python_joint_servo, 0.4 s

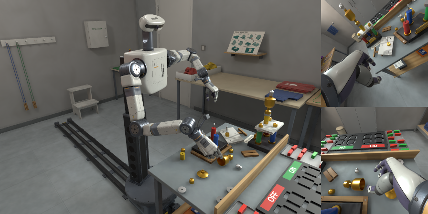R joints 15 13 -1 95 22 -66 49, 619 -226 123, 22 58 -78, 84 -52 -15, 33, tips 15 13 124, 14 80 126, 6 43 74, -10 40 64, -22 40 58. L joints 46 89 -71 136 42 -46 51, 400 301 202, 0 0 -100, -97 26 0, 25, tips 15 -19 124, 15 -75 125, 6 -43 74, -10 -40 66, -22 -40 59. Torso joints 808. Base. Camera 870 -1145 775, -50 78 -38, 85 53 -3
right.servo_j([0.258, 0.228, -0.013, 1.661, 0.383, -1.151, 0.848])
right.gripper.move(0.033)
right.move_thumb(0.015, 0.013, 0.124)
right.move_index(0.014, 0.080, 0.126)
right.move_middle(0.006, 0.043, 0.074)
right.move_ring(-0.010, 0.040, 0.064)
right.move_little(-0.022, 0.040, 0.058)
left.servo_j([0.801, 1.547, -1.242, 2.379, 0.727, -0.802, 0.883])
left.gripper.move(0.025)
left.move_thumb(0.015, -0.019, 0.124)
left.move_index(0.015, -0.075, 0.125)
left.move_middle(0.006, -0.043, 0.074)
left.move_ring(-0.010, -0.040, 0.066)
left.move_little(-0.022, -0.040, 0.059)
torso.move(0.808)
base.move(0.000, 0.000, 0.000)

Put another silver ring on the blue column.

right.servo_j([0.469, 0.205, -0.186, 1.336, -0.166, -1.193, 1.478])
right.gripper.move(0.034)
right.move_middle(0.006, 0.044, 0.074)
right.move_ring(-0.010, 0.040, 0.066)
right.move_little(-0.022, 0.040, 0.059)
left.servo_j([0.802, 1.546, -1.241, 2.378, 0.728, -0.803, 0.883])
left.move_thumb(0.015, -0.020, 0.124)
left.move_middle(0.006, -0.043, 0.075)
